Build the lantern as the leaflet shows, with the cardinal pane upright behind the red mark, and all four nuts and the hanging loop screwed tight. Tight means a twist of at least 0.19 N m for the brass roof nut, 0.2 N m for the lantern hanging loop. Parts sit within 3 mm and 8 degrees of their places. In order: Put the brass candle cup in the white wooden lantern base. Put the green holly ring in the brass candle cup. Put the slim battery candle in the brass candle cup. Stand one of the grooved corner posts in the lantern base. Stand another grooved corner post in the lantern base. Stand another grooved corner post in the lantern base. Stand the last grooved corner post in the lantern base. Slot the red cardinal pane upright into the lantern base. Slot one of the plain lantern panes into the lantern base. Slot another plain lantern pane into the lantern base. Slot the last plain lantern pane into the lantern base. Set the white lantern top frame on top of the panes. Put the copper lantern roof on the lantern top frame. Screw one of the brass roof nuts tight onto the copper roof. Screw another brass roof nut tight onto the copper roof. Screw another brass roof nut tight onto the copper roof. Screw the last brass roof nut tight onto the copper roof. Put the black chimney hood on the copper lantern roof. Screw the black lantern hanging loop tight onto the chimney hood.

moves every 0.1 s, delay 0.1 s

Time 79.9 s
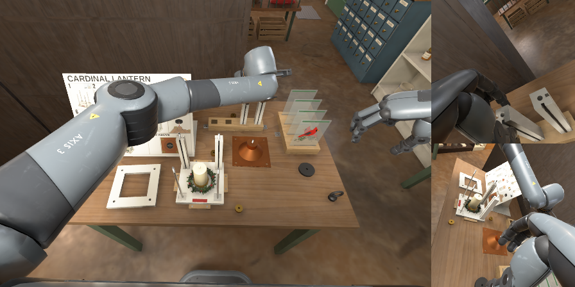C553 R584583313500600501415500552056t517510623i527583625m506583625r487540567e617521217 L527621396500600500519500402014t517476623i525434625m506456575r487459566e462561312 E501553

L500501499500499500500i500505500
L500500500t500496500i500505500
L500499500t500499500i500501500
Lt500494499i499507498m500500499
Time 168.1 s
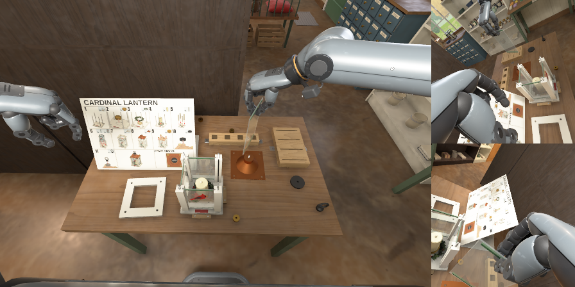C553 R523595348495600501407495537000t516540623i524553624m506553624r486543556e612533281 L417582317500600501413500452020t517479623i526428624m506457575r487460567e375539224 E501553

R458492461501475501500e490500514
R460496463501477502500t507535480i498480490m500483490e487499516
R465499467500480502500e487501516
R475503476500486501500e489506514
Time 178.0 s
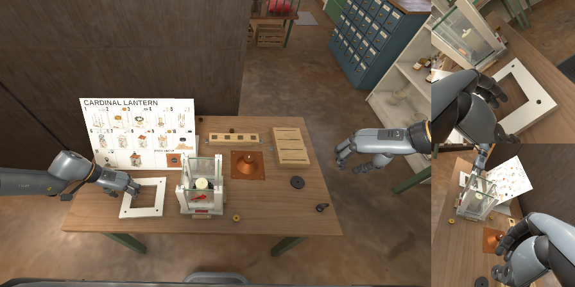C553 R584608314501600500415501552014t517531623i525562624m506562624r487540566e620524225 L415678326500600500400500495054t517489624i527418625m506418625r487459567e381560277 E501553

hold
L499503501t500494500i500505500m500505500
L498509501
L499513500t500494500m500505500
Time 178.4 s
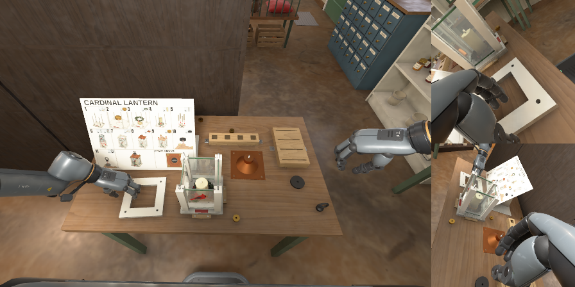C553 R584608314501600500415501552014t517531623i525562624m506562624r487540566e620524225 L414679327500600501400500495047t517485624i526422625m506421625r487459567e381561278 E501553

L500513499t500496500i500505500m500505500
L500509500t500496500i500505500m500505500
Lt500496500i500505500m500505500
L500501500t500496500i500505500m500505500
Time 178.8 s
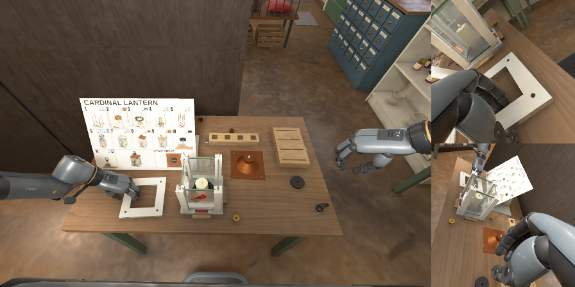C553 R584608314501600500415501552014t517531623i525562624m506562624r487540566e620524225 L414683326500600500400500495037t517480624i526427625m506427625r487459567e383565279 E501553

L500500500t500495500i500505500m500505500
Lt500495500i500505500m500505500
Lt500495500i500505500m500506500
Lt500493498i500503499m500504498r500500499
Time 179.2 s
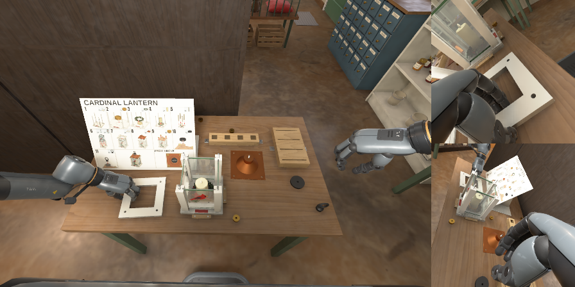C553 R584608314501600500415501552014t517531623i525562624m506562624r487540566e620524225 L414683326500600501400500495029t517477624i525432625m506432625r487459567e383565279 E501553

Lt502477493i499510497m500510496r500500497
Lt504463485i499517494m500516492
Lt505460483i498520493m500519492r500500497
Li498521493m500520491r500500497
Lr500500497
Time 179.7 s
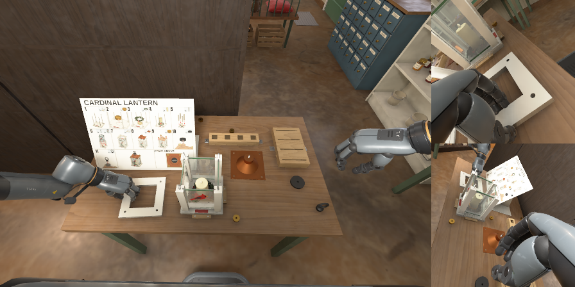C553 R584608314501600500415501552014t517531623i525562624m506562624r487540566e620524225 L414683326500600501400500495025t516474623i525432624m506432624r487459564e383565278 E501553

Lr500500497
Lr500500497
hold
L500493500r500499497
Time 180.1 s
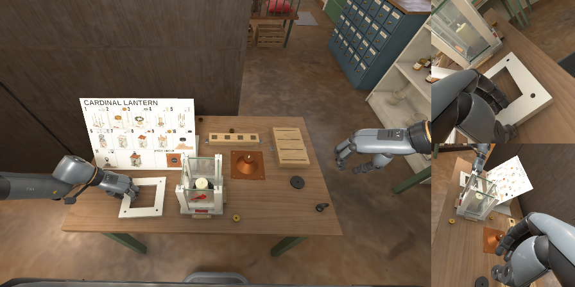C553 R584608314501600500415501552014t517531623i525562624m506562624r487540566e620524225 L414683326500600501400500495025t516474623i525432624m506432624r487459560e383565278 E501553

L500481500
L501466500
L503453500r500499498e491463492
L506445500
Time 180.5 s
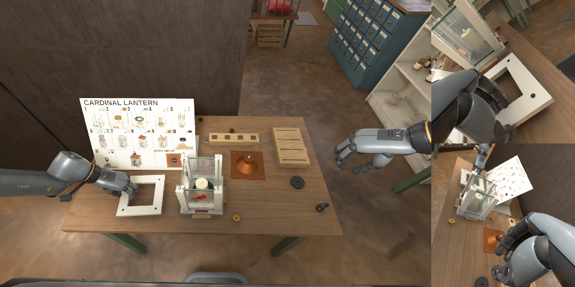C553 R584608314501600500415501552014t517531623i525562624m506562624r487540566e620524225 L414673326500600501400500495025t516474623i525432624m506432624r487458558e380554275 E501553

L510442501
L515442501
L520443501500501499500
L526446502
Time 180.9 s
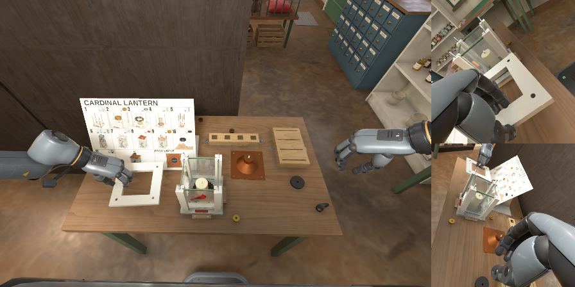C553 R584609314501600500415501552014t517531623i525562624m506562624r487540566e620524225 L421645327499600502400500496025t516474623i525432624m506432624r486458556e377539268 E501553

L533450502499502499500
L541458503
L549469504499502500500
L555482504499502500500e512493525
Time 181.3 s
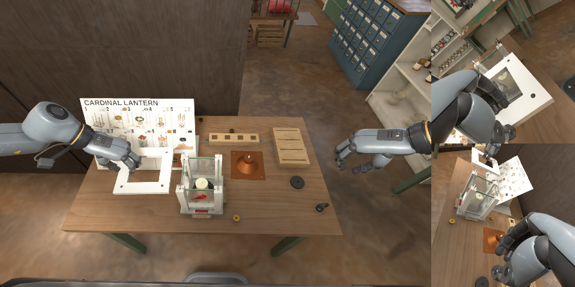C553 R584609314501600500415501552014t517531623i525562624m506562624r487540566e620524225 L435628328500600501400500498025t516474623i525432624m506432624r486458556e378532267 E501553

L559495505499502499500
L558502505500502499500
L554506503500502499500
L542507502500502499500
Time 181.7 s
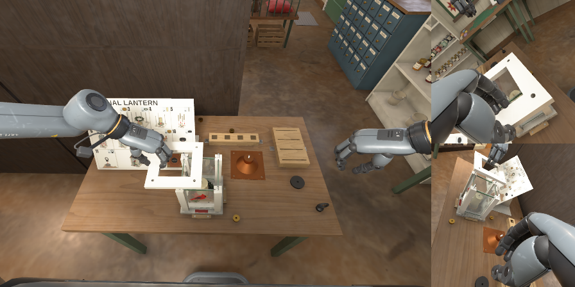C553 R584609314501600500415501552014t517531623i525562624m506562624r487540566e620524225 L460626329499600500400499501025t516474623i525432624m506432624r486458556e385532282 E501553

L528509502
L515507501501501499500
L506504500
hold
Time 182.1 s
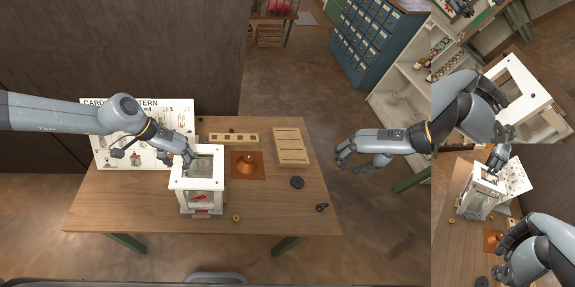C553 R584609314501600500415501552014t517531623i525562624m506562624r487540566e620524225 L471630330500600500400500503025t516474623i525432624m506432624r486458556e390534289 E501553

hold
hold
L500500499500499499500
L500501499499499498500
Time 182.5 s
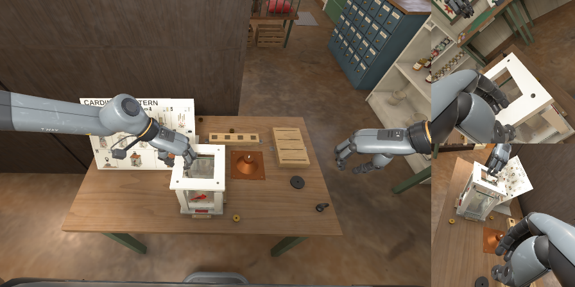C553 R584609314501600500415501552014t517531623i525562624m506562624r487540566e620524225 L471630330500600501400500503025t516474623i525432624m506432624r486458556e390534288 E501553

L499503499
L499505500
L500505500
L500505500
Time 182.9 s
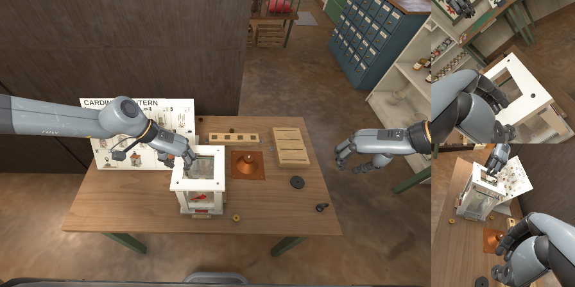C553 R584608314501600500415501552014t517531623i525562624m506562624r487540566e620524225 L471632330502600500400502502025t516474623i525432624m506432624r486458556e389536289 E501553

L500505500
L501505499
L500505499
L500505500
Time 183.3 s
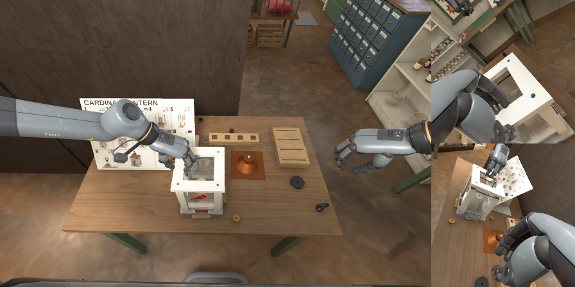C553 R584609314501600500415501552014t517531623i525562624m506562624r487540566e620524225 L471634329502600500400502502025t516474623i525432624m506432624r486458556e390537289 E501553

L500504500
L500504500t507462483
L500505500
L500505500
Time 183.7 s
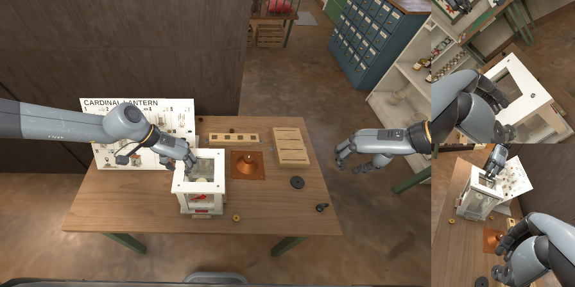C553 R584609314501600500415501552014t517531623i525562624m506562624r487540566e620524225 L471636330502600500400502502025t517474623i525432625m506432624r486458556e390539290 E501553

L500505500
L500504500
hold
hold
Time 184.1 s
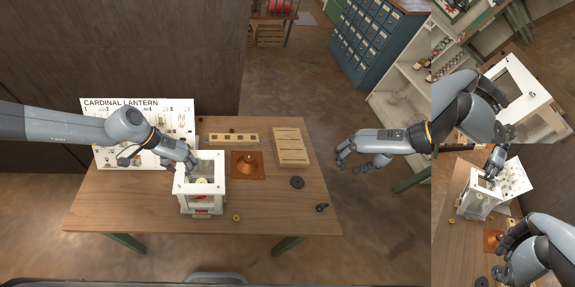C553 R584609314501600500415501552014t517531623i525562624m506562624r487540566e620524225 L471638330502600500400502502025t517474623i525432625m506432624r486458556e390540290 E501553

Lt504472490i499515495m500514494
L499499500t501492498i500505499m500504499
Lt500501500i500499500m500499500
L500499500t500501500i500499500m500499500
Lt500501500i500498500m500498500
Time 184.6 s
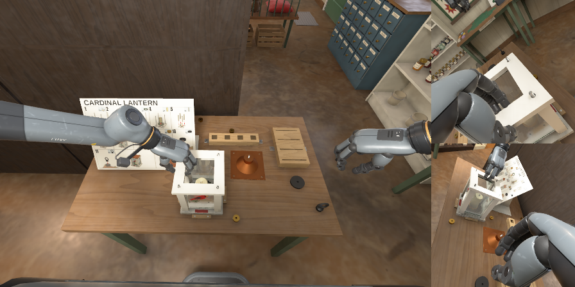C553 R584609314501600500415501552014t517531623i525562624m506562624r487540566e620524225 L471638330502600500400502502030t517477623i526430625m506430625r486458556e390540290 E501553

L500499500t500501500i500498500m500498500
Lt500506500i501494500m500494500r500501502
L500497500t500510500i501492500m500492500r500501505
L500488499t500507500i501495500m500495500r500501505
L500481499t500503500r500501505
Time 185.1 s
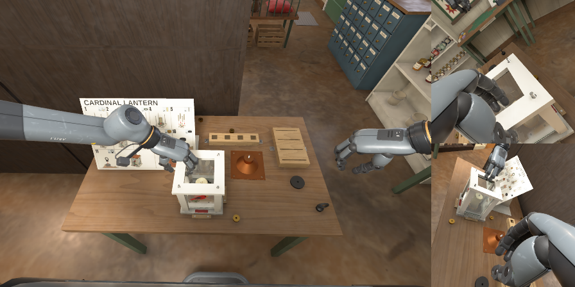C553 R584609314501600500415501552014t517531623i525562624m506562624r487540566e620524225 L471636329502600500400502502045t517484623i526423625m506423625r487459560e390538289 E501553

L500486500r500501505
L500495500t500499500r500501505
hold
Lr500500502
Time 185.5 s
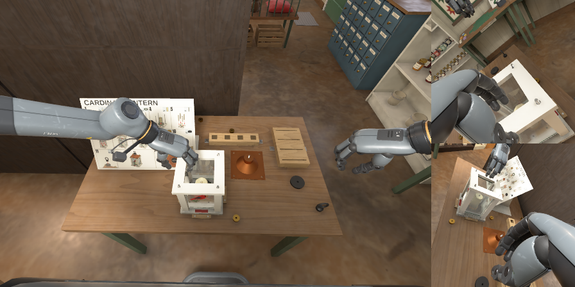C553 R584609314501600500415501552014t517531623i525562624m506562624r487540566e620524225 L471632330502600500400502502045t517484623i526423625m506423625r487460566e389536289 E501553

L500500500
hold
R496501503t500494500i501506500m500506500 L496495498500499500500
R489504511t500488500i501512500m500512500 L488487497500497500500
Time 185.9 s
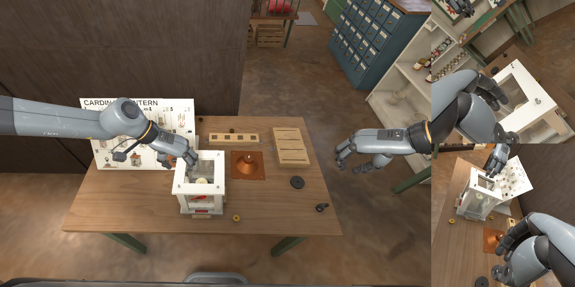C553 R583609314501600500415501552016t517531623i525563624m506563624r487540566e620524226 L470631329502600500400502502045t517484623i526423625m506423625r487460566e389536288 E501553

R480513520t500483500i502516500m500517500 L474480495500493501500
R472525527500501500500t500482500i502518500m500518500 L460478491500489501500
R467534532t500486500i501513500m500513500 L451477489499486500500
R465537533m500508500 L447476488499485500500
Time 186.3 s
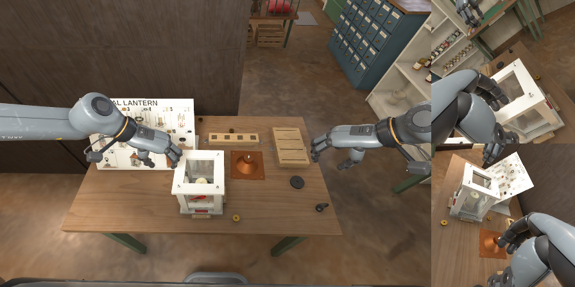C553 R572619325501600499415501553055t517511624i527583625m506583624r487540566e623529243 L455622326501600500401501486044t517484623i526423625m506423625r487460566e379530270 E501553

R464539534501501500500 L445476487500485501500
R465539534i500501500 L445476486500485501500
R465539534 L448478487499485501500
R465539535e482529551 L451480489499486501500
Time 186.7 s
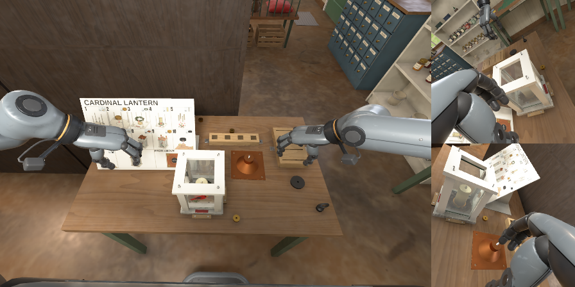C553 R557635341501600499415501553062t517507623i527585625m506586624r487540566e621541267 L431612321501600501407501464044t517484623i526423625m506423625r487460566e374529242 E501553

R465540535501501500500 L459486491499489501500
R465539536 L470494494499492501500
R467539534 L482500497499495501500
R470537531
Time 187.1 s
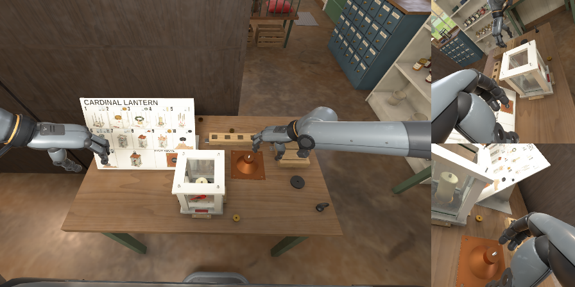C553 R542652356500600499416501554062t517507624i527586625m506586624r487540566e609555286 L418608317500600501412500452044t517484623i526423625m506423625r487460566e375531229 E501553

R477532525501501500500 L499500500
R485525517
R493516509
R498506503
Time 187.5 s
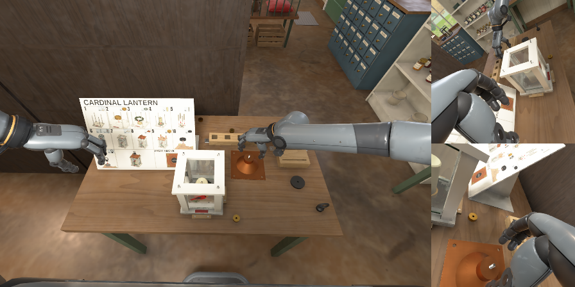C553 R535663363500600499416501555062t517507624i527586625m506586624r487540566e600564294 L418608317499600500412499452044t517484623i526423625m506423625r487460566e375530229 E501553

hold
hold
hold
hold
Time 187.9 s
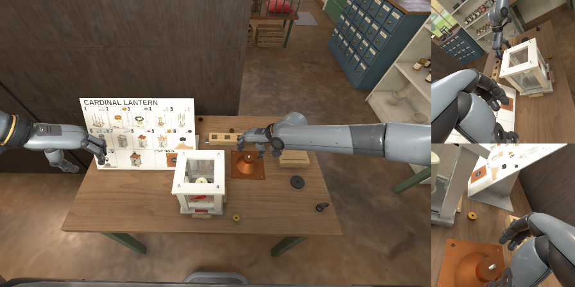C553 R535663363500600500416500555062t517507624i527586625m506586624r487540566e600565294 L418608317499600500412499452044t517484623i526423625m506423625r487460566e375530229 E501553

hold
R500500500 L500500500
L501500500
hold
hold
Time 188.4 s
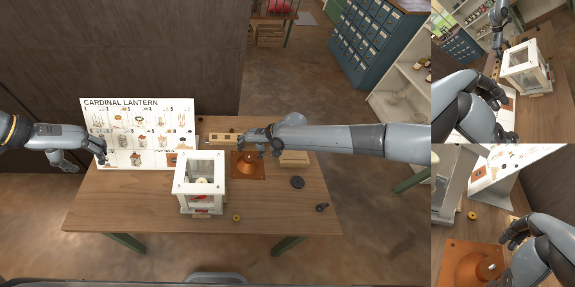C553 R535663364500600500416500555062t517507624i527586625m506586624r487540566e600565294 L418608317499600500412499452044t517484623i526423625m506423625r487460566e375530230 E501553

hold
R500508500501500500500t500506500i499495500m500495500
R500515500
R500518499i500495500m500495500e493508503
R500517500t500504500i500495500m500495500
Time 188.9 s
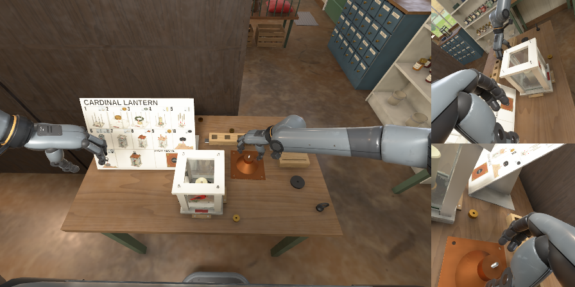C553 R535669364500600500416500555052t517512624i527581625m506582624r487540566e598568294 L418608317499600500412499452044t517484623i526423625m506423625r487460566e375530230 E501553

R500516500t500504500i500495500m500495500
R500514500t500504500i500495500m500495500
R501508500t500504500i500495500m500495500 L500500500
Rt500504500i500495500m500495500
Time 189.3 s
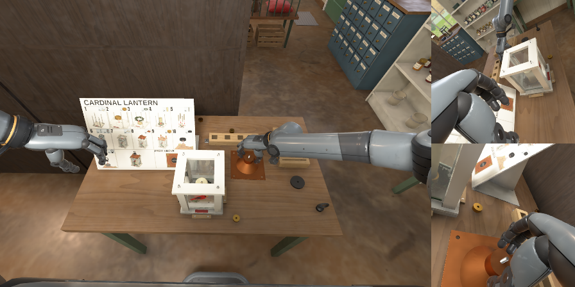C553 R535674363500600500416500555044t517516624i526576625m506577624r487540566e596571295 L418608317499600500412499452044t517484623i526423625m506423625r487460566e375530230 E501553

Rt500504500i500495500m500495500
Rt500504500i500495500m500495500
Rt500504500i500498500m500495500
Rt500501500m500499500
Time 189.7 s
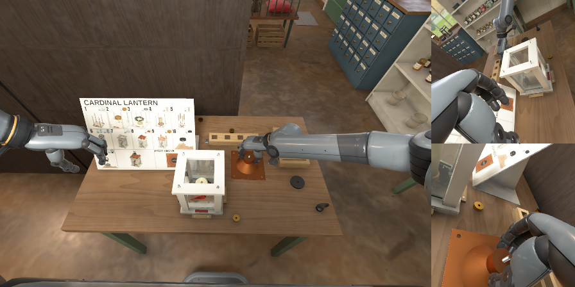C553 R535675363500600501416500555034t517520624i526571625m506571625r487540566e596571295 L418608317499600500412499452044t517484623i526423625m506423625r487460566e375530230 E501553

R500500500t501515497i499493498m500494498r500500499
Rt503530491i499485496m500487495r500500497
Rt504540484i498480494m500482492
Rt504538485r500500497
Rt504539485i498479494m500480492r500500497
hold
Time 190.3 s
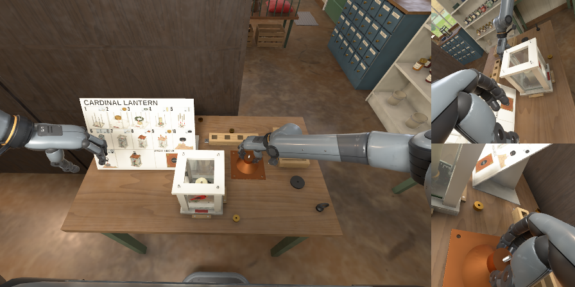C553 R535675363500600501416500555031t517523623i526570624m506570624r487540562e596571295 L418608317499600500412499452044t517484623i526423625m506423625r487460566e375530230 E501553

Rr500500497
Ri498479493r500500497
R500498500
R500488500r500501498
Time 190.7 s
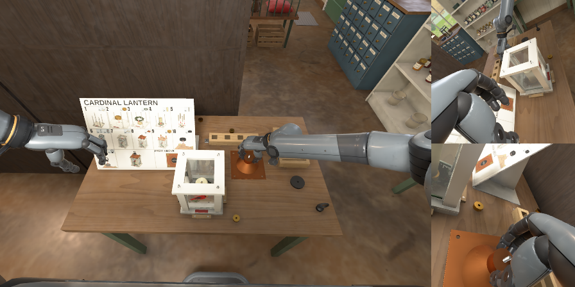C553 R535674363500600500416500555031t516523623i526569624m506570624r487541559e596571295 L418608317499600500412499452044t517484623i526423625m506423625r487460566e375530230 E501553

R500474500
R500460500
R500450499t506539484r500501499e515469496
R500443500
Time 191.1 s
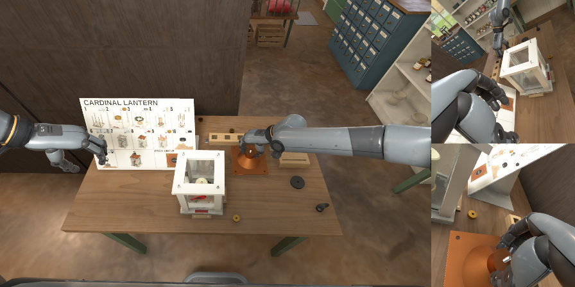C553 R535659364500600501416500555031t516523623i526569624m506570624r487542558e601562293 L418608317499600500412499452044t517484623i526423625m506423625r487460566e375530230 E501553

R499441500
R497441498
R494442495e510470491 Le500500500
R487445490e507472492
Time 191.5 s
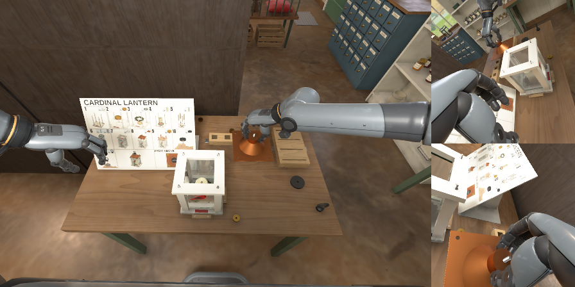C553 R534633363500600501416500555031t516523623i526569624m506570624r487542557e607548289 L418608317499600500412499452044t517484623i526423625m506423625r487460566e375530230 E501553

R478449484e504476494
R468460476e500483498
R460472471
R455486467
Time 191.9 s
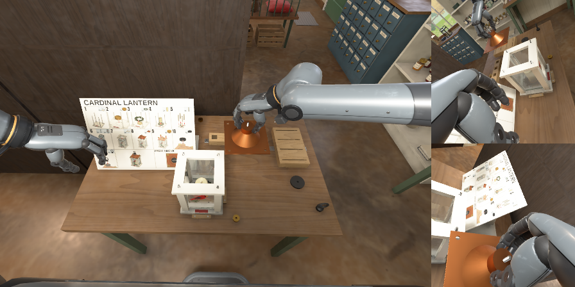C553 R518615352500600501416500555031t516523623i526569624m506570624r487542557e608541288 L418608317499600500412499452044t517484623i526423625m506423625r487460566e375530230 E501553

R453495466
R453502465
R454506466t507539484r500501499
R457508468
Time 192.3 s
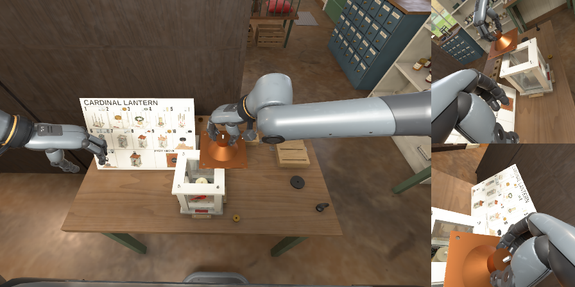C553 R498617337501600501416500555031t516523623i526570624m506570624r486543557e602546294 L418608317499600500412499452044t517484623i526423625m506423625r487460566e375530230 E501553

R462509471
R473509480e483516512
R484509488500501500500e490510507
R494506494e495506503
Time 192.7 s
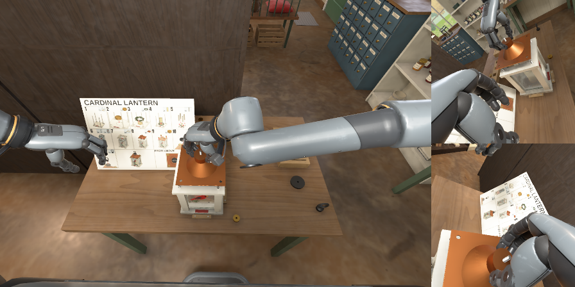C553 R487621330501600501417500556031t517523623i526570624m506570624r486543556e595554300 L418608317499600500412499452044t517484623i526423625m506423625r487460566e375530230 E501553

R499502498e498503501
Re500499500
hold
hold
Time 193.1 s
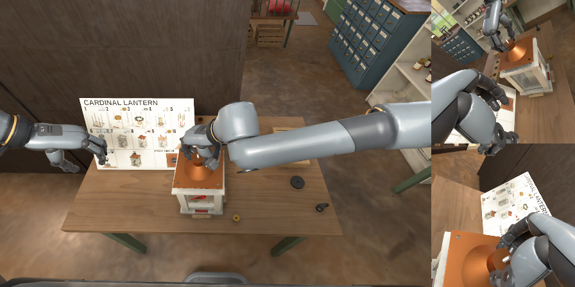C553 R487621330500600501417500556031t517523623i526570624m506570624r486543556e594554300 L418608317499600500412499452044t517484623i526423625m506423625r487460566e375530230 E501553

R500501499500499500500
R500503499
R500504500500499500500
R500505500
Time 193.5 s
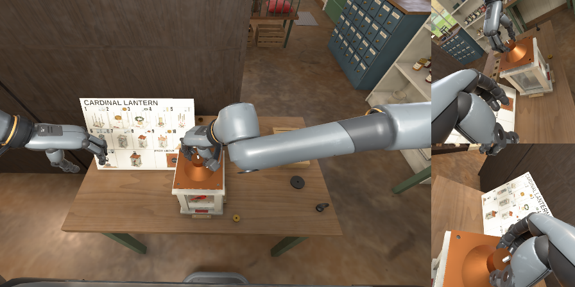C553 R487622329500600501416500555031t517523623i526570624m506570624r486543556e594555300 L418608317499600500412499452044t517484623i526423625m506423625r487460566e375530230 E501553

R500505499
R500504499
R500503499
R500504499
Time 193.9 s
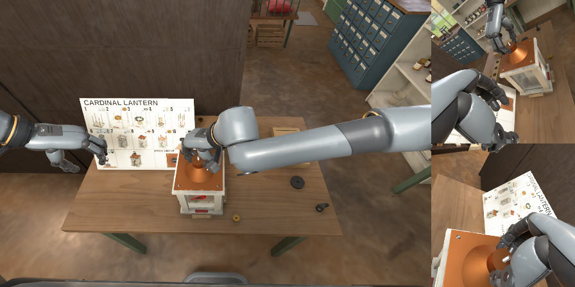C553 R487624329501600501416500555031t517523623i526570624m506570624r486543556e594556300 L418608317499600500412499452044t517484623i526423625m506423625r487460566e375530230 E501553

R500504500
R500504500
hold
hold
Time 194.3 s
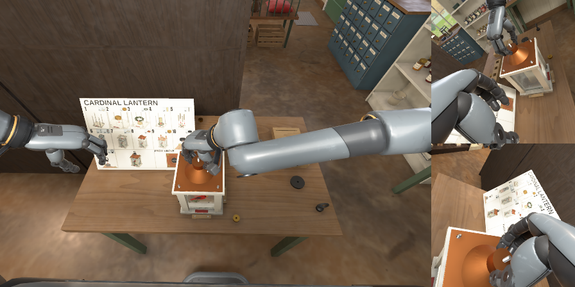C553 R487626329500600500416500555032t517522623i526570625m506570624r486543556e594558300 L418608317499600500412499452044t517484623i526423625m506423625r487460566e375530230 E501553

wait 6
Rt504527492i499486496m500487495
R500499500t501506499i500497499m500497499
Rt500499500i500501500m500501500
Rt500499500i500501500m500501500
R500498500t500499500i500502500m500502500
Rt500499500i500502500m500502500
Rt500493500i501507500m500507500r500499502
